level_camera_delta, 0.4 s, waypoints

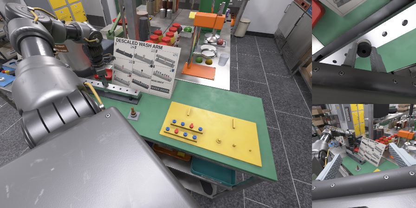R 203 51 108, -47 10 87, 86 -15 48, 110. L -311 539 648, 0 100 0, 47 0 -88, 30. Base. Head 50 49. Camera 632, 0 75 66, 100 0 0

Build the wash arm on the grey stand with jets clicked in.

R500500500 L500500499500594500470 B500500500
